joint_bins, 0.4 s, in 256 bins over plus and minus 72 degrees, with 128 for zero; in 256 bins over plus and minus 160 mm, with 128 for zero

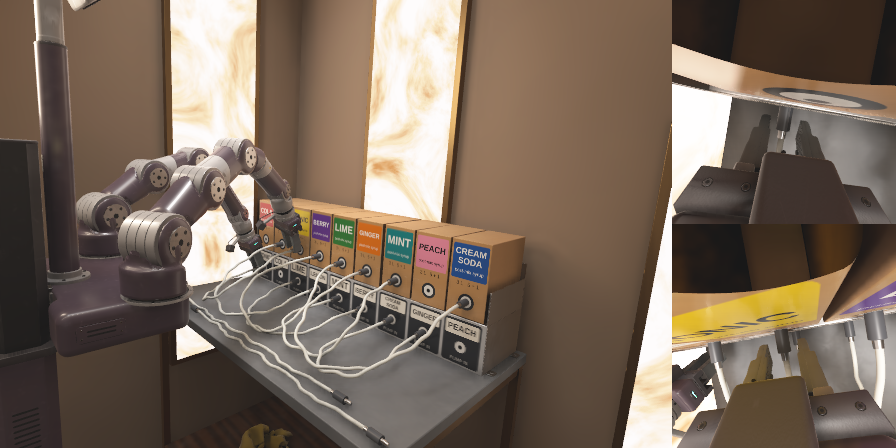R joints -29 54 -3 67 -7 34 36, 621 105 183, 43 16 -89, 0 -98 -18, 34. L joints 16 53 9 79 23 17 -36, 619 321 66, 41 0 -91, 0 -100 0, 34. Torso joints 677. Base. Camera -201 -951 488, 69 71 -16, 72 -69 5

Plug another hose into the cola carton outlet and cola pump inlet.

127 101 134 156 115 124 150 92 129 107 132 153 123 118 141 94 128 128 128 128
